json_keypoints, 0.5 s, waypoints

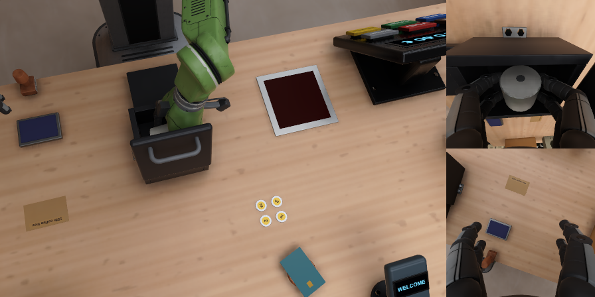R 623 -368 174, 30 11 -95, 37 -93 1, 126, tips 18 -74 147, 18 74 147, -18 74 147, -18 -74 147. L 688 -18 57, 6 -29 -96, 100 -1 7, 54, tips 19 35 146, 18 -36 146, -18 -36 146, -18 35 146. Camera 986 -45 827, -30 16 -94, 26 96 8
{"right": {"points": [587.8, -380.7, 288.2, 596.4, -300.0, 173.5, 650.5, -435.6, 175.1], "thumb": [18.4, -73.8, 146.7], "index": [18.4, 73.7, 146.7], "middle": [-18.4, 73.7, 146.7], "ring": [-18.4, -73.6, 146.7]}, "left": {"points": [680.1, 17.0, 171.8, 724.8, -18.0, 59.7, 650.5, -17.4, 54.6], "thumb": [18.5, 34.7, 146.3], "index": [18.4, -35.7, 146.4], "middle": [-18.4, -36.0, 146.5], "ring": [-18.4, 35.2, 146.3]}}

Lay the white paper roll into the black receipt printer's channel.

{"right": {"points": [587.6, -380.8, 288.2, 596.1, -300.0, 173.6, 650.3, -435.6, 175.1]}, "left": {"points": [680.0, 17.3, 167.6, 726.6, -17.8, 55.8, 649.2, -17.3, 50.2], "thumb": [18.5, 35.9, 146.3], "index": [18.4, -36.9, 146.4], "middle": [-18.4, -38.6, 146.6], "ring": [-18.4, 36.4, 146.3]}}
